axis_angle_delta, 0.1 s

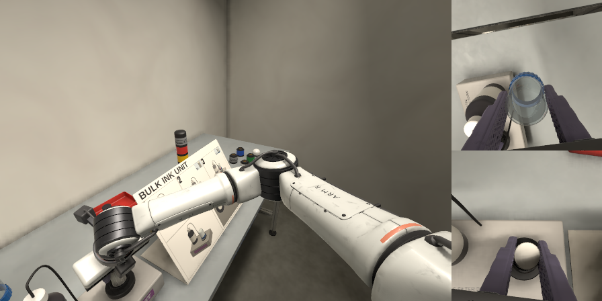R 554 -33 107, 47 12 -87, 26 -97 1, 30. L 580 160 209, 0 0 -100, 93 36 0, 52. Base. Camera 141 -57 591, 70 -56 -44, -63 -78 0

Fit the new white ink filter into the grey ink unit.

right position: 0.0 0.0 -1.1; rotation: 0.81 0.53 0.24 0.2; gripper: 2.0
left position: 0.0 0.0 0.0; gripper: 4.2
base: 0.0 0.0 0.0
